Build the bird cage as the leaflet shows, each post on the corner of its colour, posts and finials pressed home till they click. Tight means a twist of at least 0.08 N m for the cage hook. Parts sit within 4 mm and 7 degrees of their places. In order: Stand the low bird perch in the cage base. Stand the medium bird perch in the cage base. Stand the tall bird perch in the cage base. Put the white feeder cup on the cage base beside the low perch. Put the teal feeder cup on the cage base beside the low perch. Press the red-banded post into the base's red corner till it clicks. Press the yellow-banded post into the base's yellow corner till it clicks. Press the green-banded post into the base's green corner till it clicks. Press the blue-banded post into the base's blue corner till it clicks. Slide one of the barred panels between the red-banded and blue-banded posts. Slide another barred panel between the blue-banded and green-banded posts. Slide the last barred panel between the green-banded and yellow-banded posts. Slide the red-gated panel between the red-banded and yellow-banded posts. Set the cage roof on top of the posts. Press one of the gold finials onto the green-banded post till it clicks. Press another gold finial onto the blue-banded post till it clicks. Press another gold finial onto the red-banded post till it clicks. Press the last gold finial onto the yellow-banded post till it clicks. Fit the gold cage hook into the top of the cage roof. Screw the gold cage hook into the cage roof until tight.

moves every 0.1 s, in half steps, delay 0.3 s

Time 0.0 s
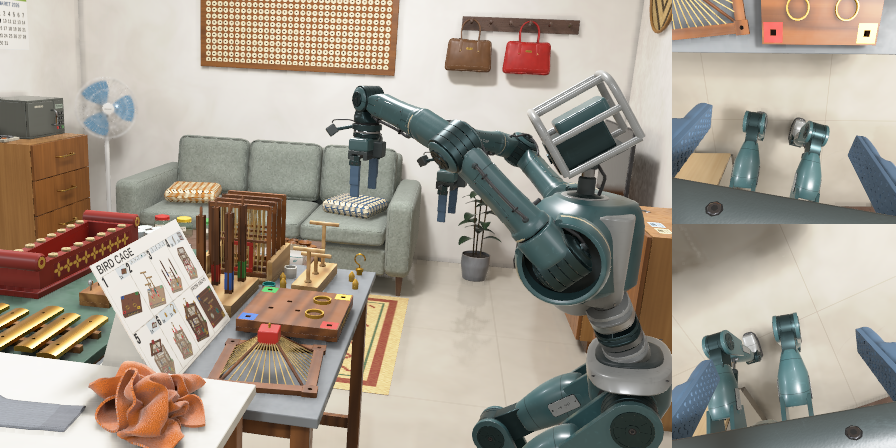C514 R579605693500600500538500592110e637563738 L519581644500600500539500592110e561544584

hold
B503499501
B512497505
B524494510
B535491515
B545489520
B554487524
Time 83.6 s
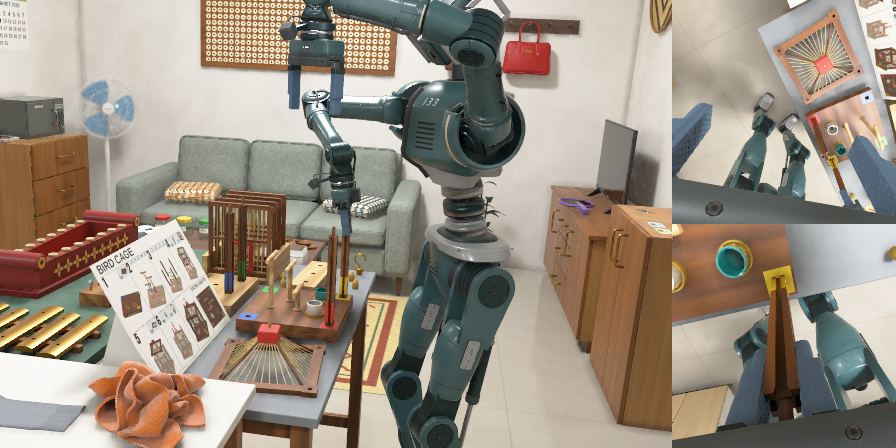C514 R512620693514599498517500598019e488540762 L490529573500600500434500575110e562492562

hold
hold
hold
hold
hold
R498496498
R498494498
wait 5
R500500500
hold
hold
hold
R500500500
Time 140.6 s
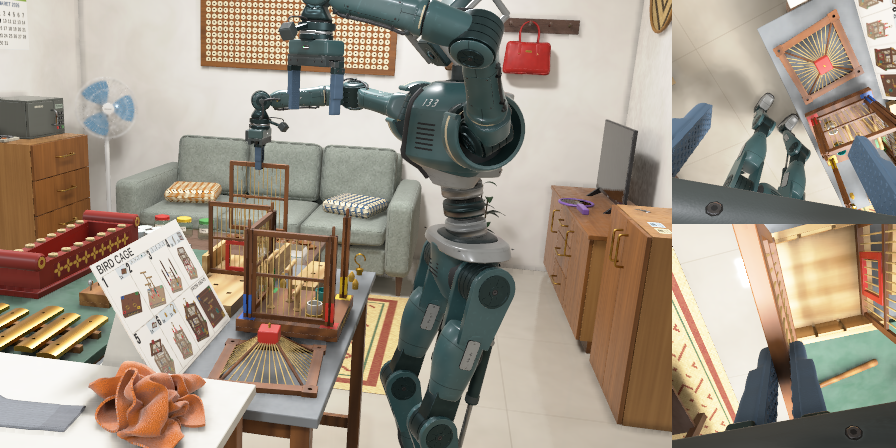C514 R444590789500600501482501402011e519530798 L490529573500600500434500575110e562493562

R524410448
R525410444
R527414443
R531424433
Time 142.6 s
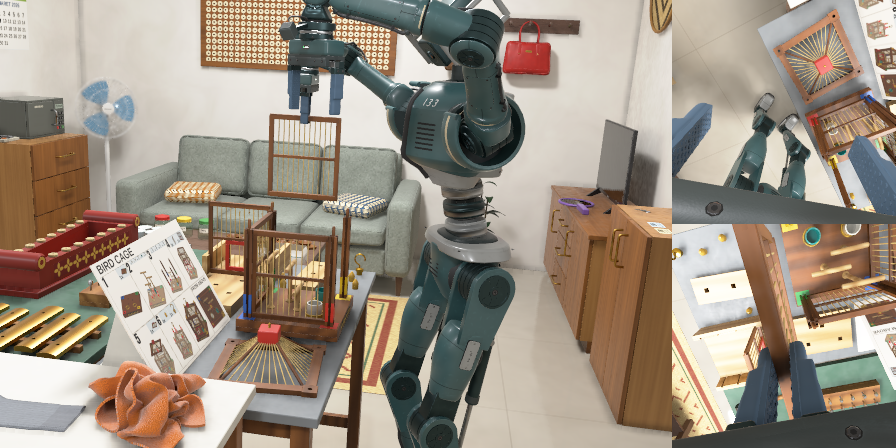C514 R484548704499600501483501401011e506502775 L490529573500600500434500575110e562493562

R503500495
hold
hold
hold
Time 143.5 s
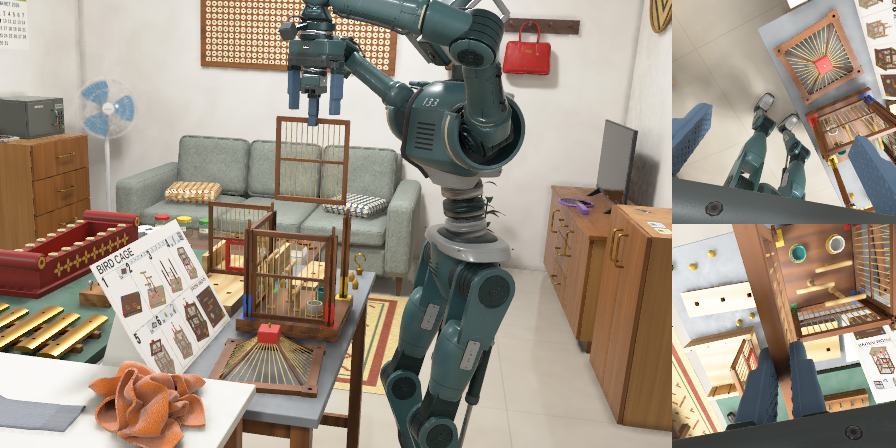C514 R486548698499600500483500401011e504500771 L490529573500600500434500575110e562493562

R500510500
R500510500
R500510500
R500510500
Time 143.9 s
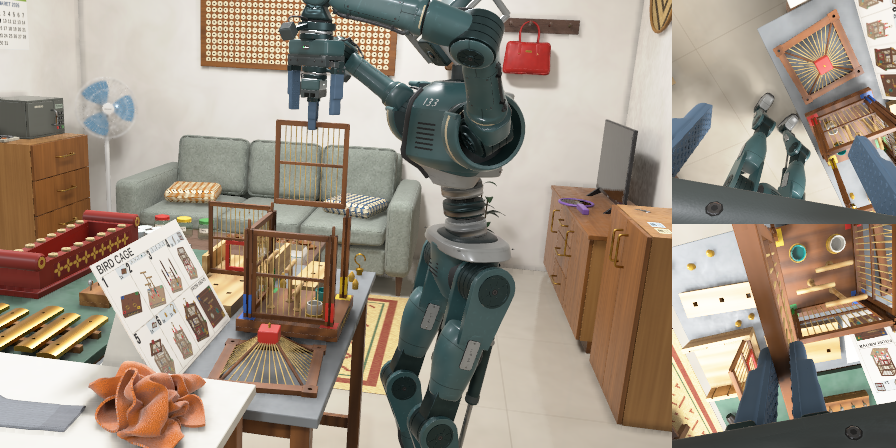C514 R486551698499600500483500401011e504501771 L490529573500600500434500575110e562493562

R500512500
R500512500
R500510500
R500510500
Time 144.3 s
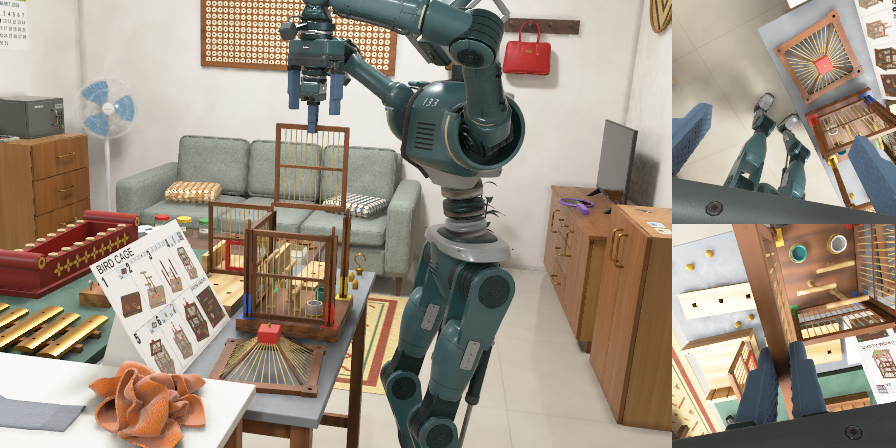C514 R486553698499600500483500401011e503502771 L490529573500600500434500575110e562493562

R500510500
R500512500
R500510500
R500510500
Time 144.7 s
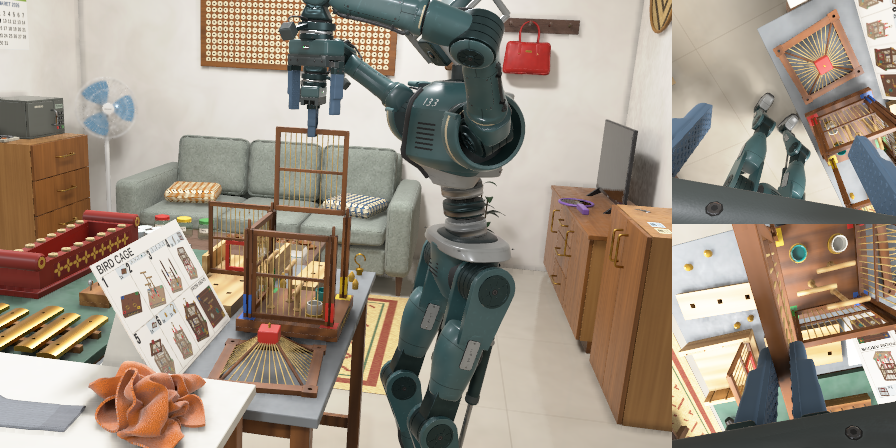C514 R486556698499600500483500401011e503503771 L490529573500600500434500575110e562493562

hold
hold
hold
R500518500
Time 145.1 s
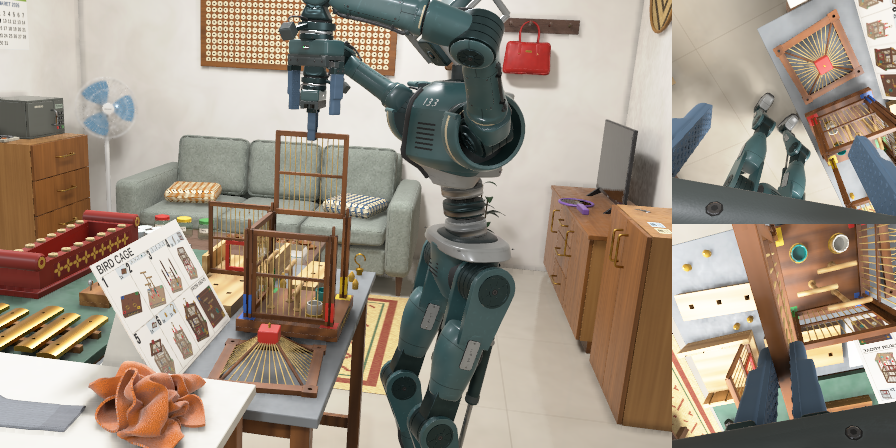C514 R486558698499600500483500401011e502504771 L490529573500600500434500575110e562493562

R500538500
R500556500e492514500
R500564498
R502570498
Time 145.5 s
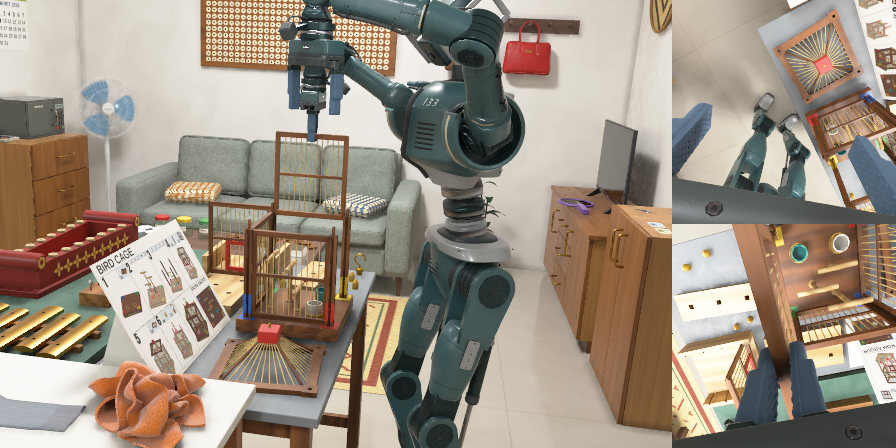C514 R486561698499600501483500401011e501505771 L490529573500600500434500575110e562493562

R502572500
R500572500
R500570500
R500570500
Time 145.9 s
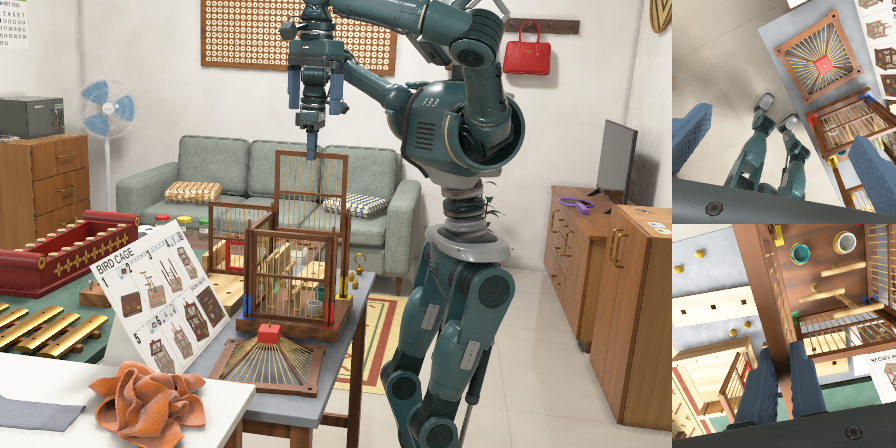C514 R486574698499600501483500401011e499510771 L490529573500600500434500575110e562493562

R502570500e486524491
R502570498e485522486
R500568498
R500568500
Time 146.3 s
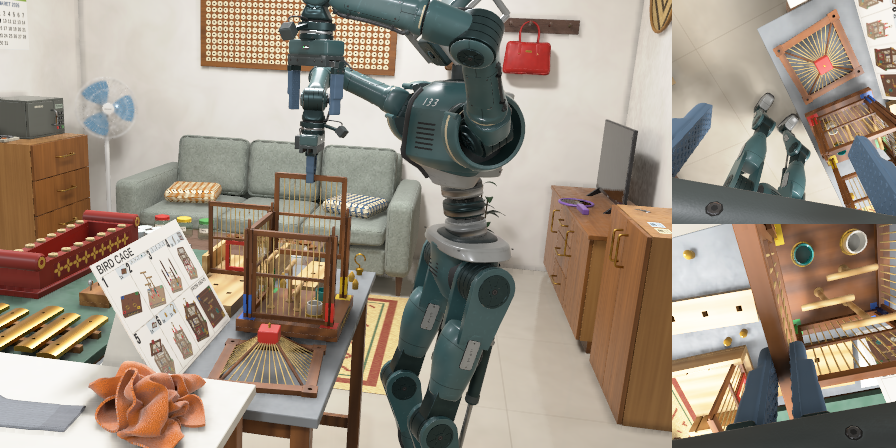C514 R486590698499600500483500402011e495516769 L490529573500600500434500575110e562493562

R502568500
R502556500
R500540500
R500526500
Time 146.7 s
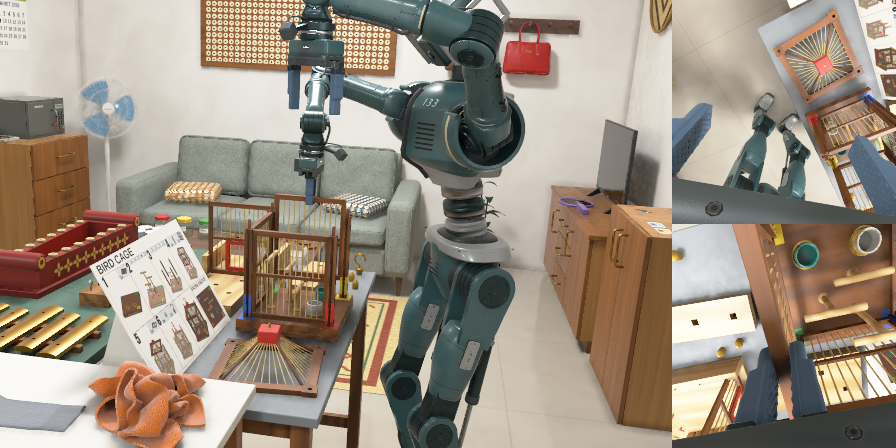C514 R486607698499600501483500402011e492522766 L490529573500600500434500575110e562493562

R502518498
hold
R502502500
R502502500
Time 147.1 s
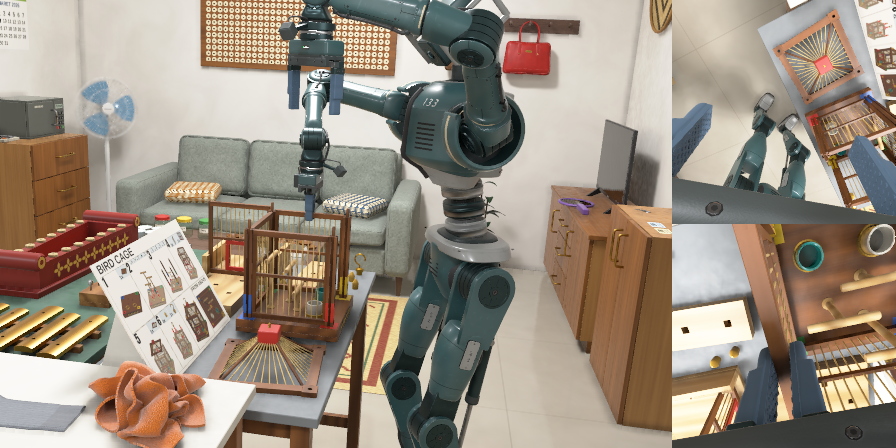C514 R486613698499600501483500402011e490526765 L490529573500600500434500575110e562493562

hold
R500500500
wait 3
R500500500500500500523
hold
hold
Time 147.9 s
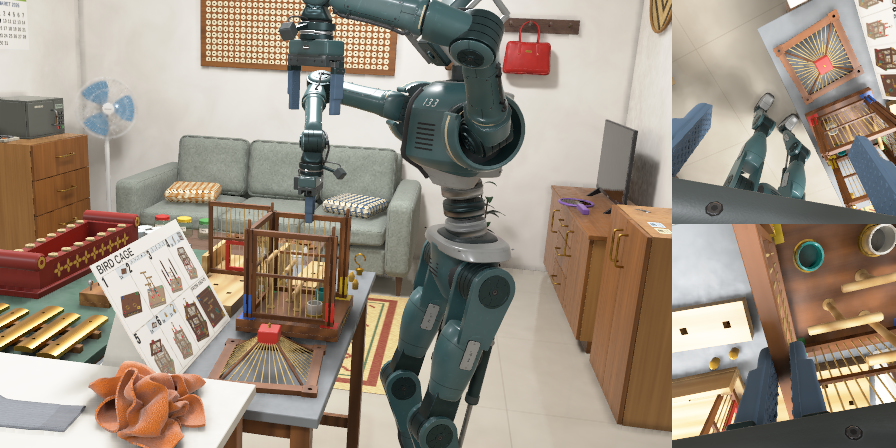C514 R486614698499600501483500402011e490526765 L490529573500600500434500575110e562493562

hold
R500498500
R500484500
R500466502
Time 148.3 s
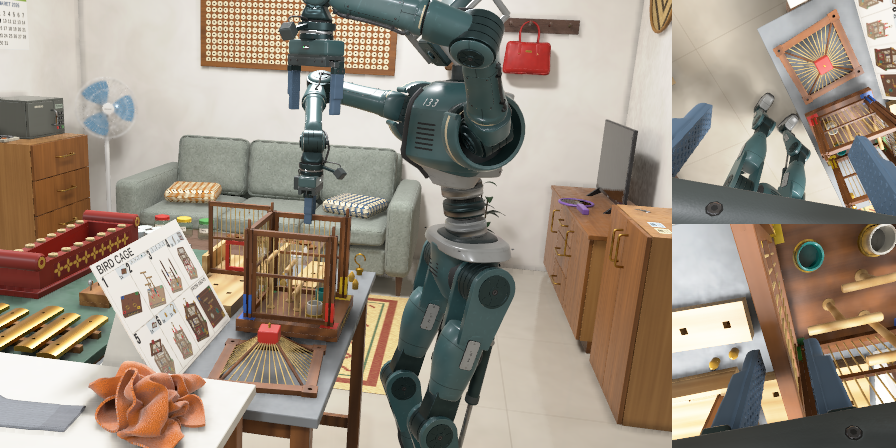C514 R486614698499600501483500402034e490526765 L490529573500600500434500575110e562493562

R487452513
R469446528
R444450547
R428460564500500498500
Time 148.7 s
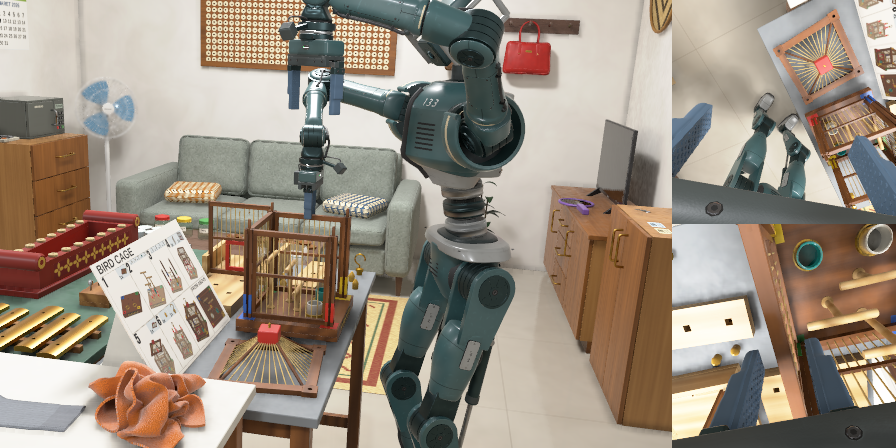C514 R485607699499600501483500401034e492523768 L490529573500600500434500575110e562493562

R420472574
R418482574e525502534
R415490575e519504525
R415496575e513508517
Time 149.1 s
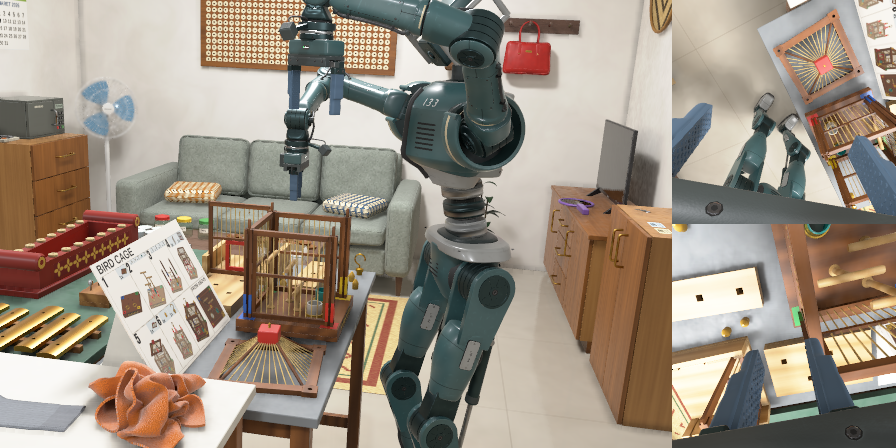C514 R472599712500600500483500402034e499522778 L490529573500600500434500575110e562493562

R415502577e508510512
R415506575
R418512574
R418518572
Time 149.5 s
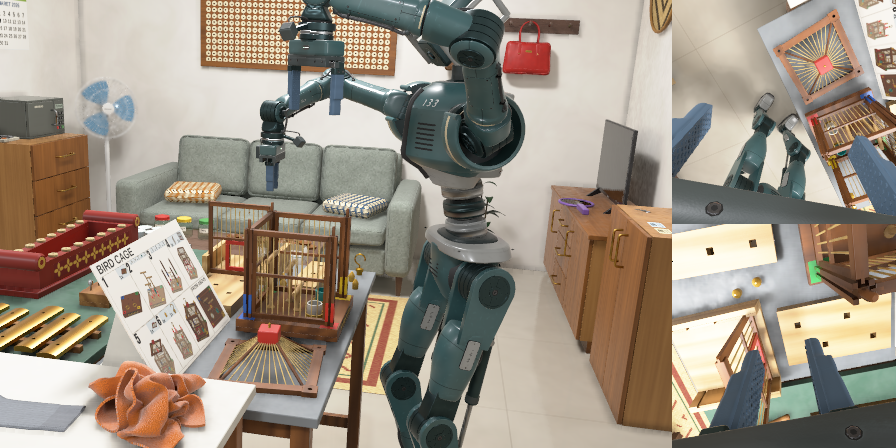C514 R454597728501600500483500402034e502524782 L490529573500600500434500575110e562493562

R421524570
R428528564
R442526550
R460520534
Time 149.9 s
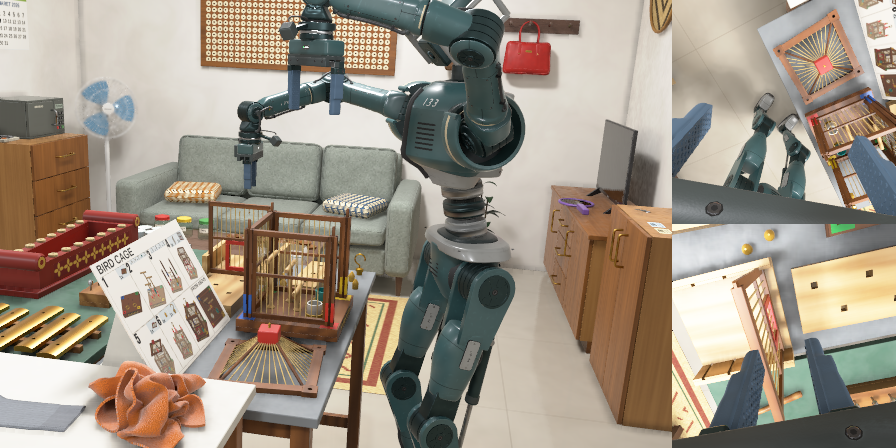C514 R437601743502600500482500402034e499528780 L490529573500600500434500575110e562493562

R478510516
R490504506
hold
hold
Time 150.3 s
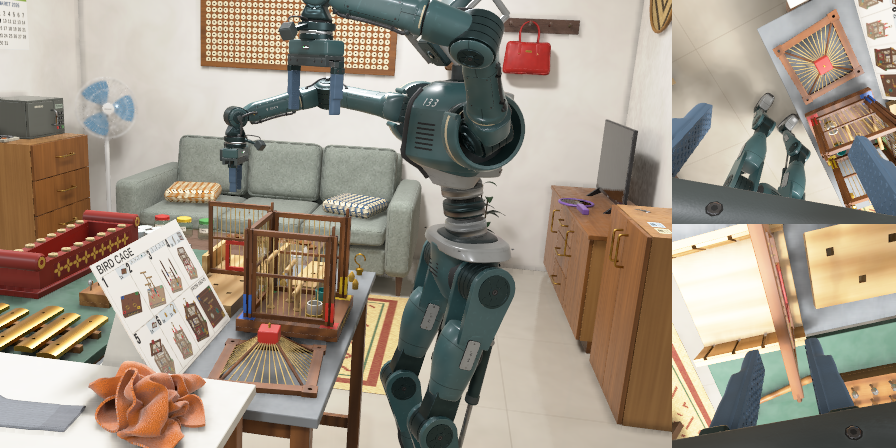C514 R429605752502600500482500402034e496531776 L490529573500600500434500575110e562493562

R509512498
R515522497
R521534497
R521540497
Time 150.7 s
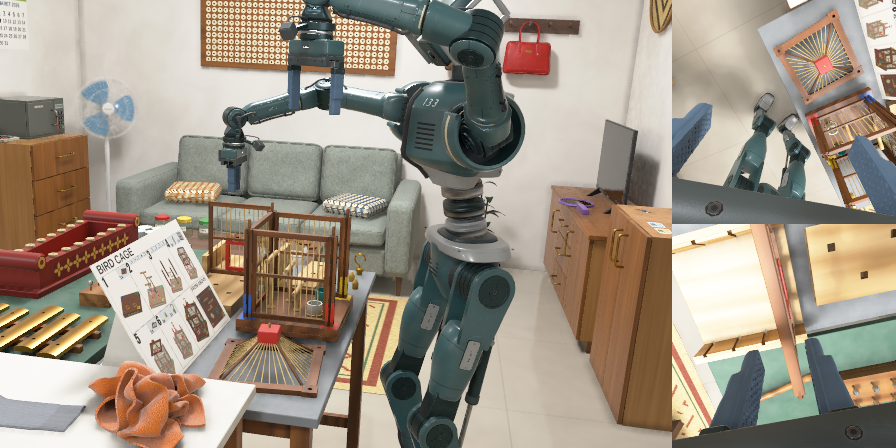C514 R429607751501600500483501402034e496532777 L490529573500600500434500575110e562493562

R515544495
R507540497
R504534499e497506495
R502528500
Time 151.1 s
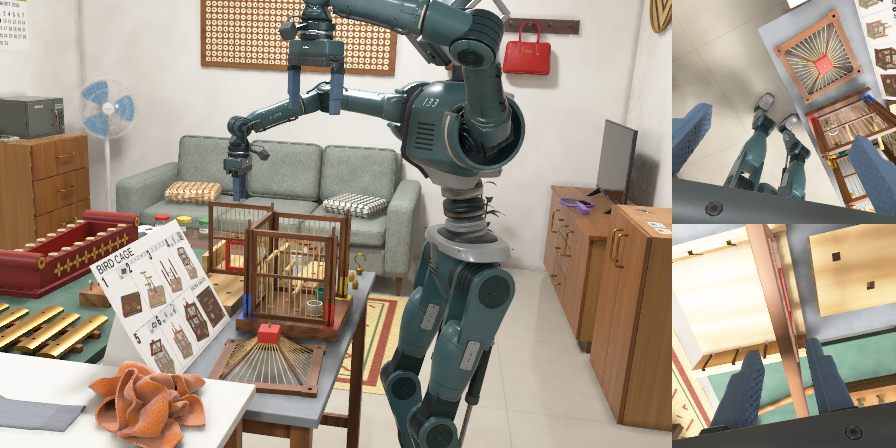C514 R433614751501600501482501402034e497534778 L490529573500600500434500575110e562493562

R500516500
R500506500
hold
hold
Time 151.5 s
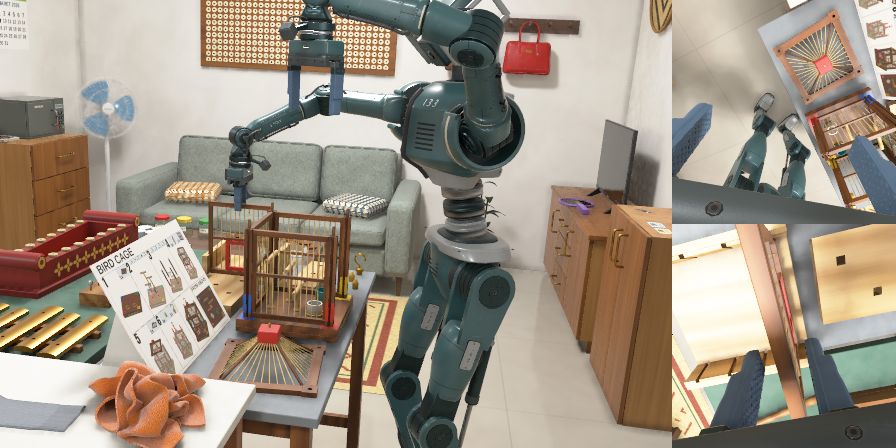C514 R433620751501600501482501402034e496536777 L490529573500600500434500575110e562493562

R500500500500500500466
hold
hold
hold
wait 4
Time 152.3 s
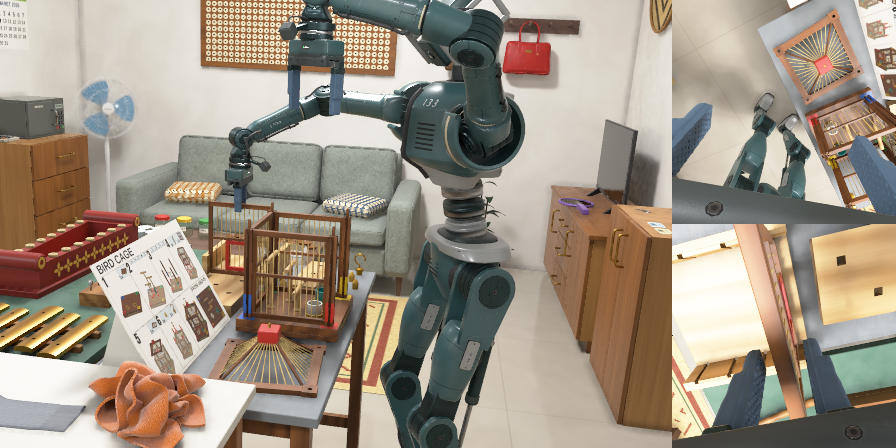C514 R433620751501600501482501402018e496536777 L490529573500600500434500575110e562493562

hold
hold
R500490500
R500472500
R500448500
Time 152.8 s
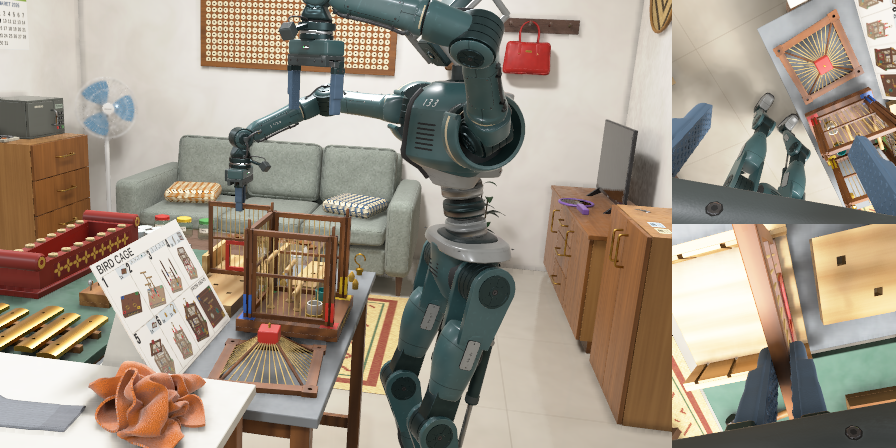C514 R433620751501600501482501402011e496536777 L490529573500600500434500575110e562493562

R500424500
R503406495500496500500
R511398486500488500500
R521396478500478500500
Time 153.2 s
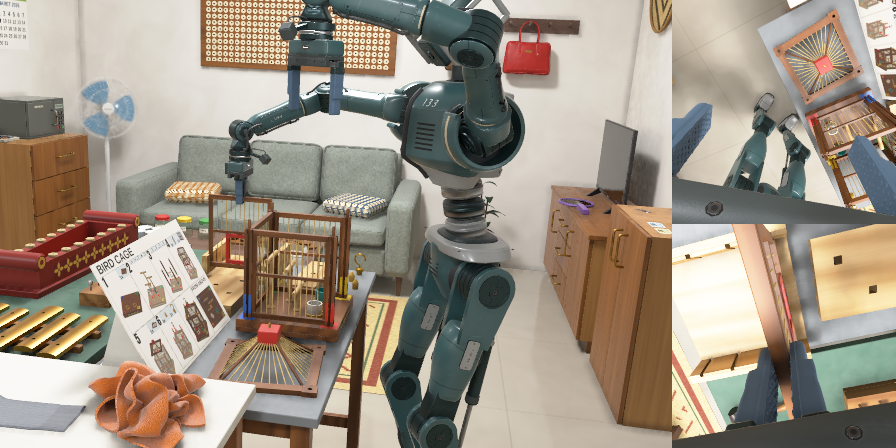C514 R433608750501600501483501402011e498532779 L490529573500600500434500575110e562493562

R527398471500472500500
R530400468500468500500e515460505
R530402466498468500500e512460501
R530402466498468498500e513462499
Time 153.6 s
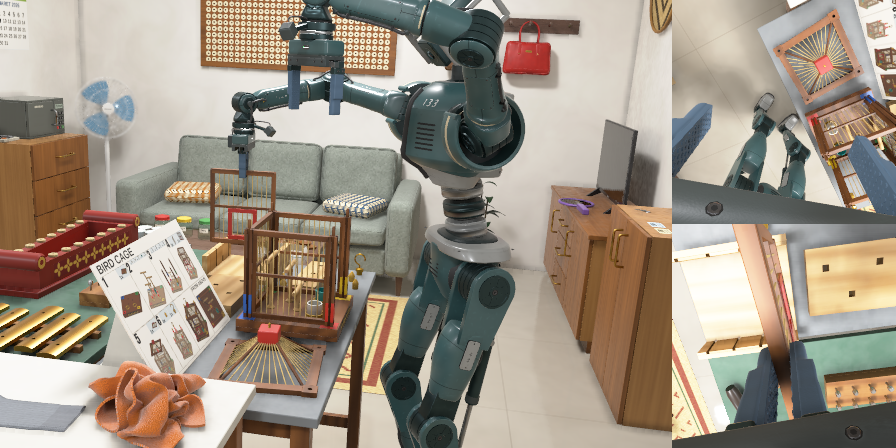C514 R438586746501600501499501400011e502524782 L490529573500600500434500575110e562493562

R530402466500468498500
R530402466500468500500
R531402464500466500500
R536408459500466500500
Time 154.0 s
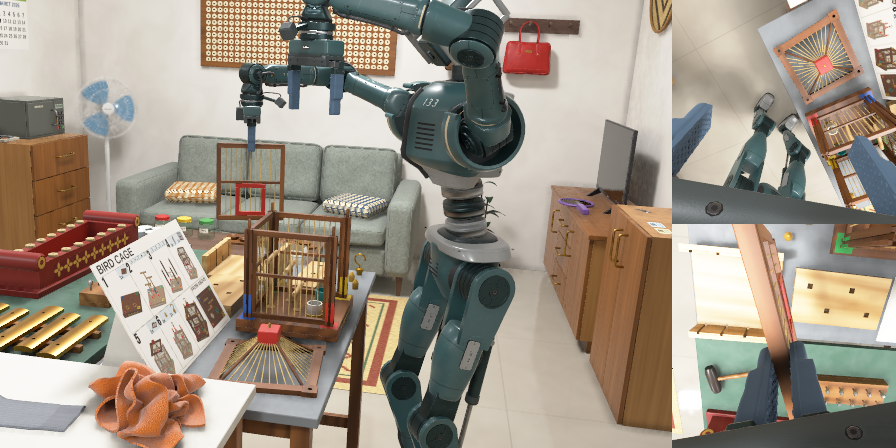C514 R443568739501600500520500402011e504516782 L490529573500600500434500575110e562493562

R543418452500466500500
R552432444500464500500
R560450434500464500500e504468482
R566470427500466500500e502472482
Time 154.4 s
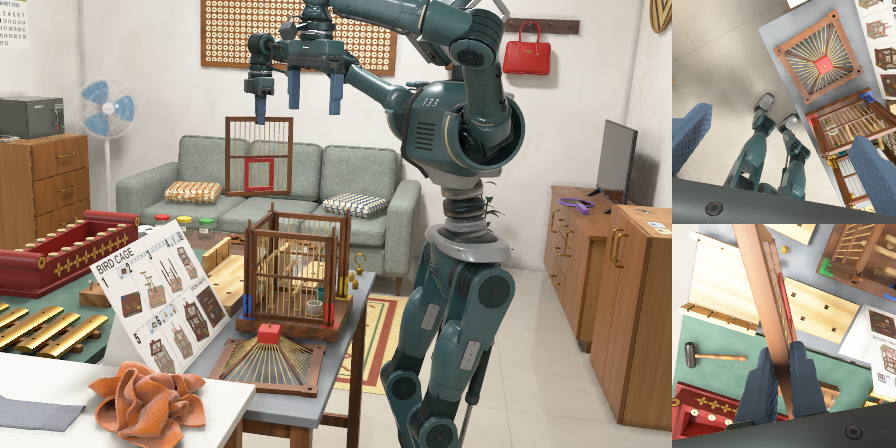C514 R451548731501600500544500410011e505509779 L490529573500600500434500575110e562493562

R571486422500466500500e499478479
R573496420498466500500e493482476
R573498420498468500500e492480472
R571500420500468498500e487478464
